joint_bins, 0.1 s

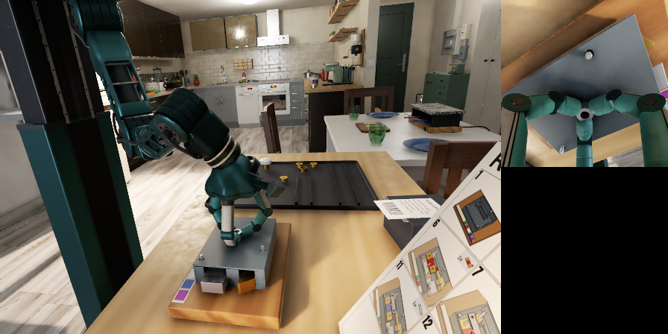R joints 36 32 81 37 -97 117, 512 -232 861, -1 -1 -100, -80 -61 2, 12, tips 0 -13 136, 13 7 136, -13 7 136. Torso joints 664. Base. Camera 698 -647 1154, -32 89 -33, 95 32 -7

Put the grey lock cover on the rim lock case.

128 128 127 128 129 127 0 128 125 131 132 130 134 124 130 134 128 128 128 128
